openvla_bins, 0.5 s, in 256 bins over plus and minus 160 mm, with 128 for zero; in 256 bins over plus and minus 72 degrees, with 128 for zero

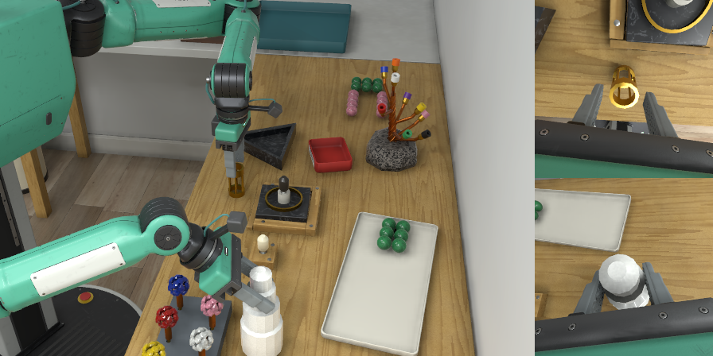R -4 187 1093, 72 55 42, 4 58 -82, 48. L -71 -30 1494, 1 82 58, -25 56 -79, 52. Camera 924, -1 -81 -58

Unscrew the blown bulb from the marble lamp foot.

128 128 128 128 128 128 86 170 108 81 128 158 150 115
